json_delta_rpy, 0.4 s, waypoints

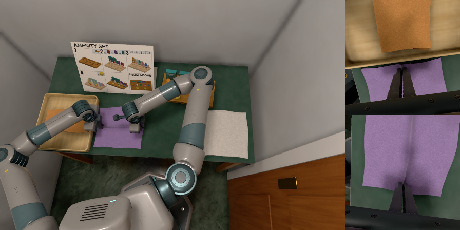R 435 -207 16, 0 0 -100, 84 -55 0, 4. L 553 -23 16, 1 0 -100, 84 -54 0, 4. Base. Camera 53 -192 1161, 29 -17 -94, -50 -86 0

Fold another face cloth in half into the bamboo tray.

{"right": {"position": {"x": 0.1, "y": -0.4, "z": 4.0}, "rotation": {"roll": 0.1, "pitch": 0.0, "yaw": 0.0}}, "left": {"position": {"x": -0.2, "y": 1.1, "z": 4.1}, "rotation": {"roll": 0.0, "pitch": 0.1, "yaw": 0.0}}}
